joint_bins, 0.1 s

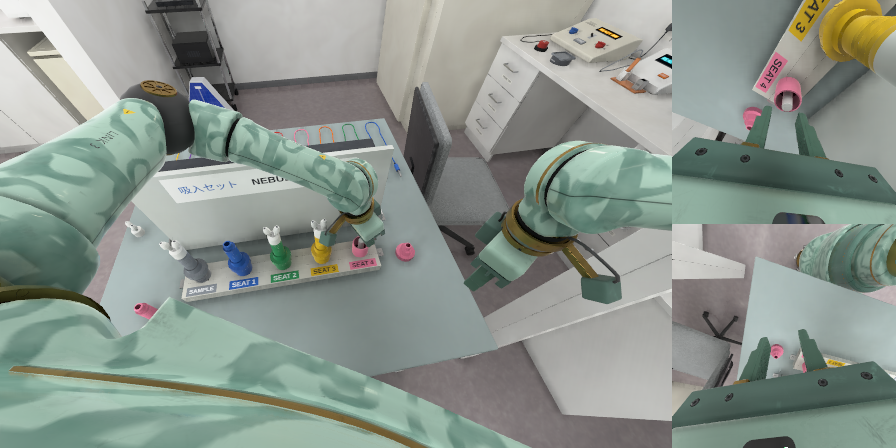R joints 104 39 -108 126 116 -90 52, 353 -141 231, 1 0 -100, -87 50 0, 40. L joints 84 28 -109 104 83 -70 67, 440 72 104, 20 -15 -97, 61 79 0, 34. Torso joints 411. Base. Head 20 55. Camera 110 25 617, 54 20 -82, 34 -94 0

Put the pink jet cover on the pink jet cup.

128 128 128 128 128 128 128 93 128 115 130 112 142 123 130 107 128 128 128 128 128 128
